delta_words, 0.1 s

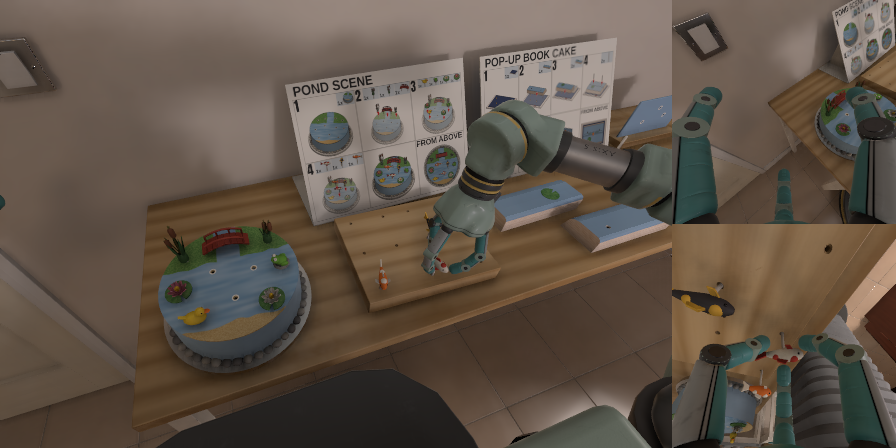R 186 474 364, -19 97 -16, 19 -12 -97, 38, tips 0 -27 147, 24 14 147, -23 13 146. L -419 242 242, 19 46 86, 96 -28 -6, 142, tips 0 82 147, 71 -41 147, -71 -41 147. Base. Head -19 46. Camera 551, 0 72 69, 100 0 0

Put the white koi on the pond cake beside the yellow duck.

R right 0 close 11t500506500i495497500m504498500 L right 0 B500500500
